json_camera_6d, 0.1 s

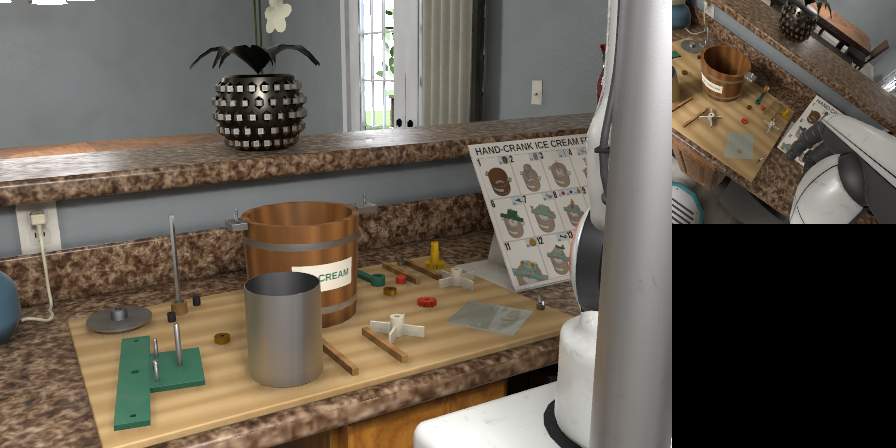R 440 -190 899, 4 100 4, -49 -2 87, 82, tips 22 -4 177, 21 136 178, 9 62 105, -14 57 94, -31 55 85. Base. Camera 430, -3 -97 -24
{"arm": {"position": [0.440, -0.190, 0.899], "rotation": [-0.872, 0.058, -0.487, -0.488, -0.017, 0.872], "gripper": 0.082, "thumb": [0.022, -0.004, 0.177], "index": [0.021, 0.136, 0.178], "middle": [0.009, 0.062, 0.105], "ring": [-0.014, 0.057, 0.094], "little": [-0.031, 0.055, 0.085]}, "base": [0.000, 0.000, 0.000]}

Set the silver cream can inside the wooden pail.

{"arm": {"position": [0.388, -0.178, 0.916], "rotation": [-0.863, 0.033, -0.504, -0.504, 0.020, 0.864], "gripper": 0.082, "thumb": [0.022, -0.004, 0.177], "index": [0.022, 0.137, 0.178], "middle": [0.009, 0.062, 0.105], "ring": [-0.014, 0.057, 0.094], "little": [-0.030, 0.055, 0.085]}, "base": [0.000, 0.000, 0.000]}
